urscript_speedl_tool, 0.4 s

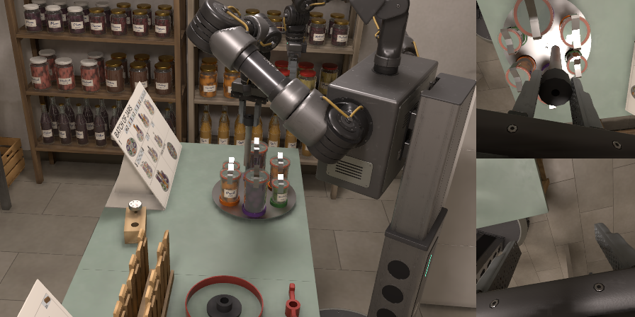R 225 691 1864, 1 100 0, 3 0 100, 92. L 61 699 1452, -1 100 0, -91 -1 41, 34. Base. Camera 993, 2 50 87, 100 -4 0

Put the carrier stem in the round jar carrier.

speedl(in_tool([0.000, 0.000, 0.000, 0.00, 0.00, 0.00]), a=5) # right
rq_move(41) # right
speedl(in_tool([-0.058, -0.042, 0.190, 0.00, 0.01, -0.23]), a=5) # left
rq_move(254) # left
set_base([0.000, 0.000, 0.000])
